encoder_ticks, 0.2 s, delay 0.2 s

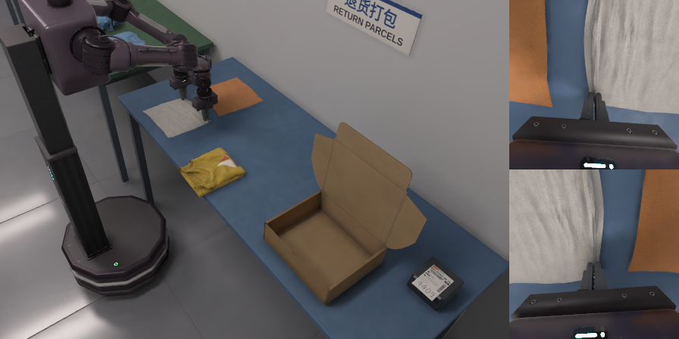R joints 75 7 -122 55 -54 5 54, 532 -80 813, 0 0 -100, 100 0 0, 2. L joints 71 15 -110 57 -59 -3 44, 531 122 813, 0 0 -100, -100 0 0, 2. Torso joints 849. Base. Camera -287 -1461 2042, 45 55 -70, 80 -61 4
2904,2124,662,2674,1437,2110,2666,2,2853,2224,795,2700,1379,2016,2554,2,849,0,0,2048

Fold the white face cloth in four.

2907,2131,665,2690,1436,2101,2671,0,2854,2241,799,2730,1385,1998,2568,6,848,0,0,2048
